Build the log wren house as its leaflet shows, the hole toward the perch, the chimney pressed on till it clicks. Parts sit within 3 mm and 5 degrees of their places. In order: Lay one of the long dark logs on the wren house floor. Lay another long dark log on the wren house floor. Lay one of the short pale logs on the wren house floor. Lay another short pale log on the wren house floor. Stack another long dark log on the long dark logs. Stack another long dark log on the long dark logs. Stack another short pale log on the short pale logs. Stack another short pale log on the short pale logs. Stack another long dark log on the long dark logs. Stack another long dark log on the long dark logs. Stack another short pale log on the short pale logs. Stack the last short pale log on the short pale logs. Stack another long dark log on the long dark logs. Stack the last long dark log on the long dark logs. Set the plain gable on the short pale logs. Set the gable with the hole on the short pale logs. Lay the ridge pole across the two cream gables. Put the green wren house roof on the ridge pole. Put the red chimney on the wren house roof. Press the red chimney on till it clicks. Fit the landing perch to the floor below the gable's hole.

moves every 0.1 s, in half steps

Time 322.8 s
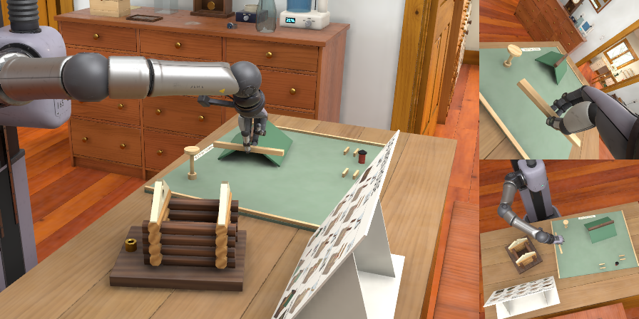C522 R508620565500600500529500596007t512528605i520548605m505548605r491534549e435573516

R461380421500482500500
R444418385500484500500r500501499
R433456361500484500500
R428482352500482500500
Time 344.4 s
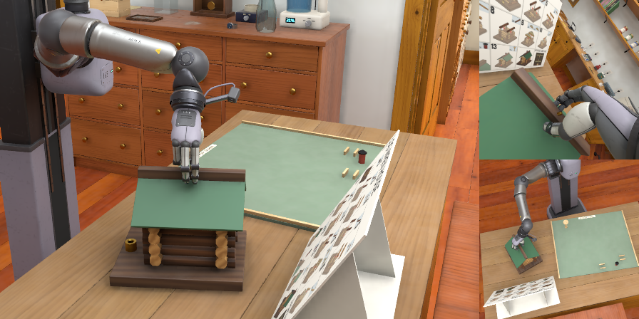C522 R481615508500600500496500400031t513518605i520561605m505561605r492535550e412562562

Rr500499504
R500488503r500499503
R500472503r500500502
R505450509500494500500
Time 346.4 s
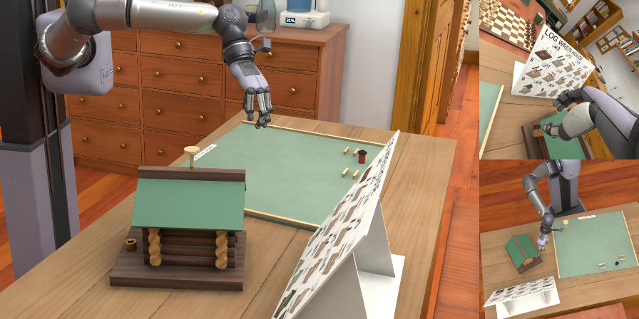C522 R510600540500600500545500411032t513517605i520561605m505562605r492534555e424554571

B517515521
B528527536
B536535546
B540538551
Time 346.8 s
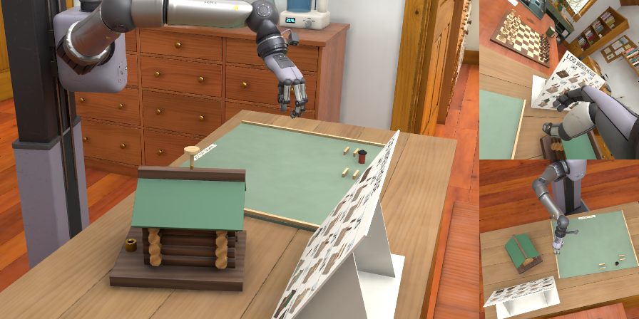C522 R533599561500600500553500415032t513517605i520561605m505562605r492534555e445554584

B539537550
B533532543
B524523531
B513512517
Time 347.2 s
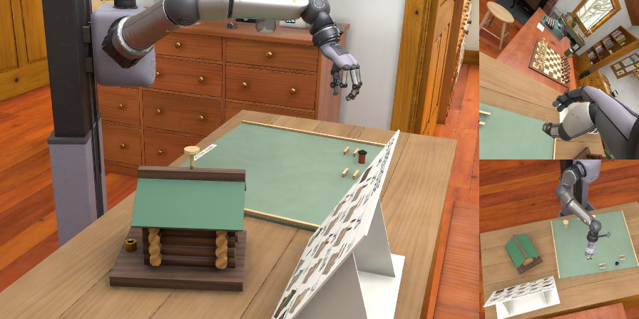C522 R563600593499600500563500423032t513517605i520561605m505562605r492534555e471554604

hold
hold
hold
hold
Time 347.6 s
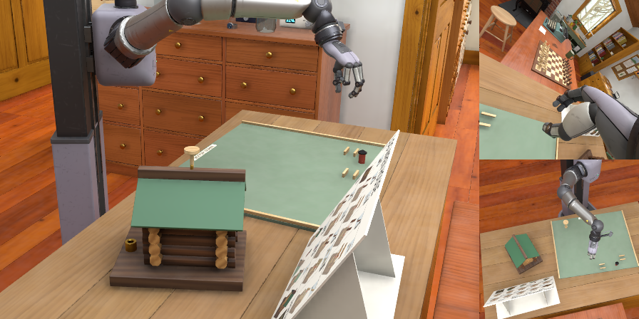C522 R563599594500600501564500423032t513517605i520561605m505562605r492534555e472554605

hold
hold
hold
R499498506
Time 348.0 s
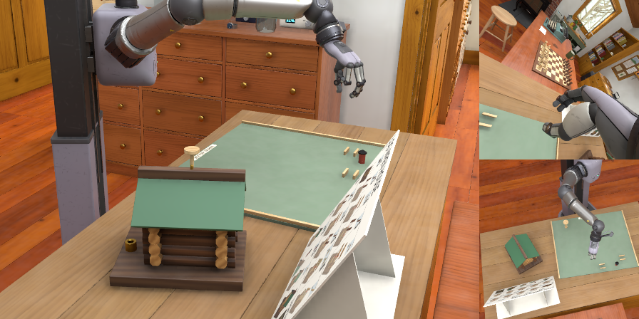C522 R564600595500600500564500423032t513517605i520561605m505562605r492534555e473554605

R512498527500494500500
R528498552500488500500
R546496584500482500500
R559498609500478500500
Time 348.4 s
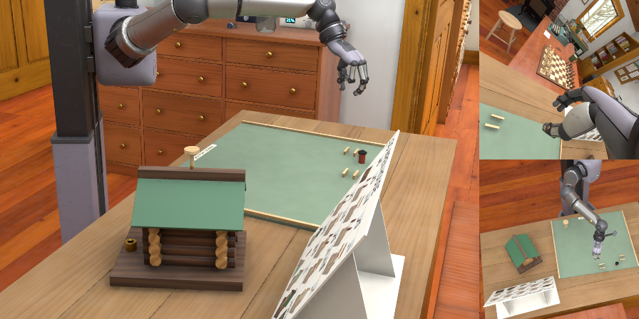C522 R568600601500600500568500427032t513517605i520561605m505562605r492534555e476554609

R567500626499474498500
R571510631499472498500
R566536624500470500500e558536571
R558570608500470500500
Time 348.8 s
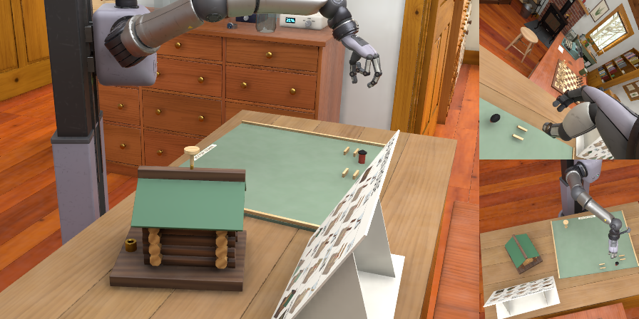C522 R579601622500600500579500438032t513517605i520561605m505562605r492534555e486556622

R539606576500470500500
R523630543500470497500
R508638519502472499500
R501634507502474499500e510556481
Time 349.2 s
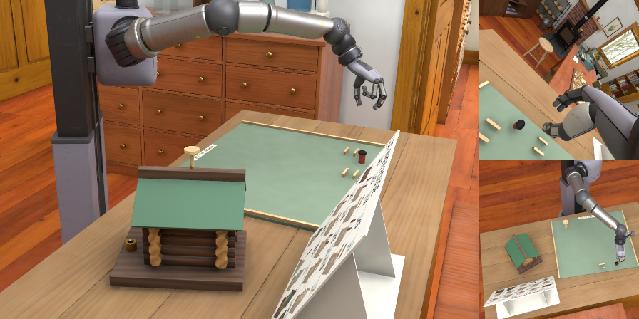C522 R585621632500600500588500453032t513517605i520561605m505562605r492534555e491565626

R498618504500478500500e509554485
R497598503499484498500e508548488
R497572503499490498500e509534498
R497550503e507528499
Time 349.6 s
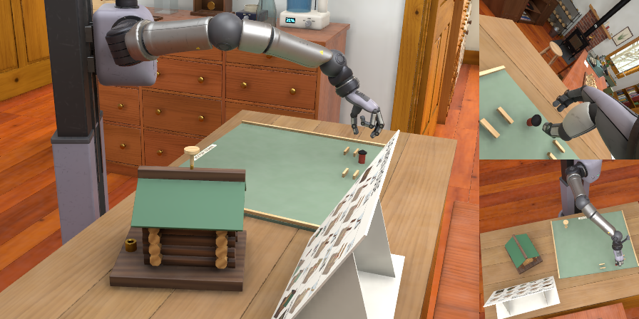C522 R585640633500600500593500463032t513517605i520561605m505562605r492534555e493573624

R498528501e504516502
hold
hold
hold
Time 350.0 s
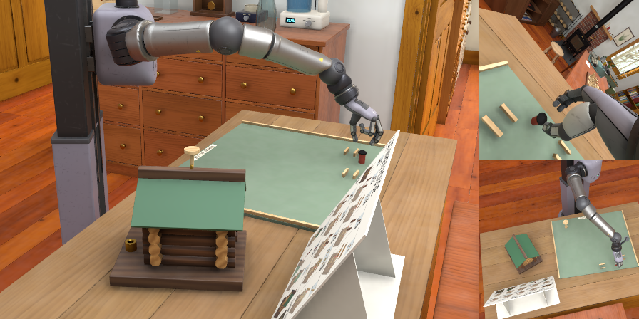C522 R585644632500600500593500463032t513517605i520561605m505562605r492534555e494575624

hold
R497512503
R497526503
R497542503501500502500
R498548504
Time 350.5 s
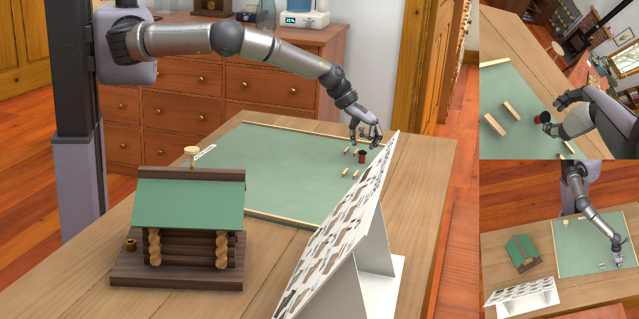C522 R585647633500600500593500463032t513517605i520561605m505562605r492534555e494577625

R498546504
R497538503
R498522501
hold
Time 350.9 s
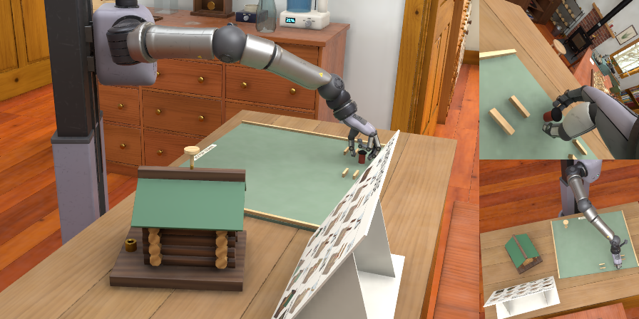C522 R585655633499600500593501463032t513517605i520561605m505562605r492534555e495581626

hold
hold
Rt500505500i500496500m500496500
Ri500495500m500495500
Rt500505500i500495500m500495500
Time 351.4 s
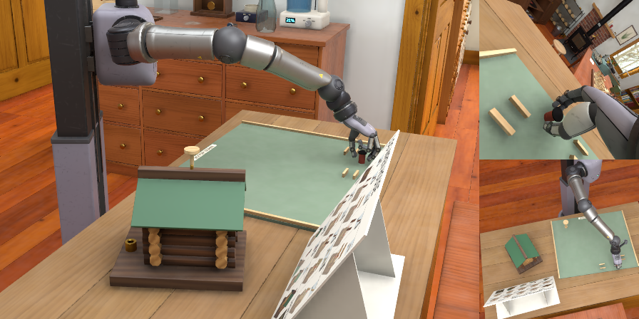C522 R585655633500600500593501463025t513521605i520558605m505559605r492534555e495581626

Rt500505500i500495500m500495500
Rt500504500i500495500m500495500
Rt500504500i500495500m500495500
Rt500505500i500495500m500495500
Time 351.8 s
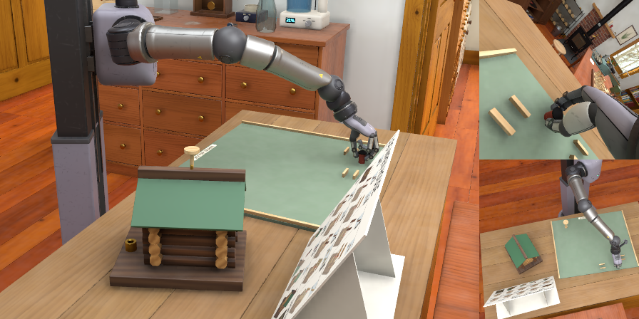C522 R585655633500600500593501463015t513525605i520552605m505553605r492534555e495581626

Rt500505500i500495500m500495500
Rt500502499i500499499m500499499
Rt500506498i499497499m500497498r500500499
Rt501511496i499496498m500495497r500500497
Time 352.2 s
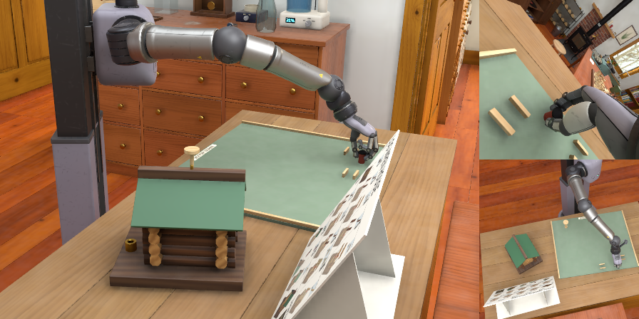C522 R585655633500600500593501463012t513526605i520550605m505552605r492534555e495581626

Rt501512496i499495498
R498496501i499494498m499494498r500500498
R498482501r500500498
R498462501r500500498
